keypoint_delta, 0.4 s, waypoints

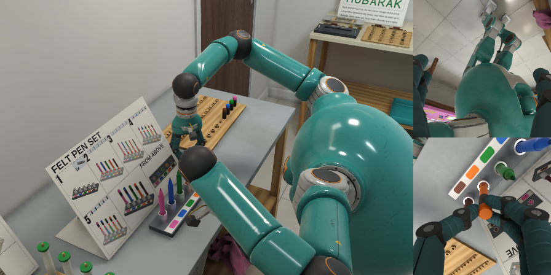R -58 733 987, 0 100 0, -95 0 -32, 5, tips 0 -10 144, 12 11 145, -12 11 146. L 74 678 630, 39 91 14, -36 1 93, 126, tips 0 75 145, 12 -74 147, -12 -74 147. Base. Camera 888, 0 56 83, 100 0 0

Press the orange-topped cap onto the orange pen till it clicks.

R500493500496500500504500502t500522488i500483492m500481491 L500500500 B500500500
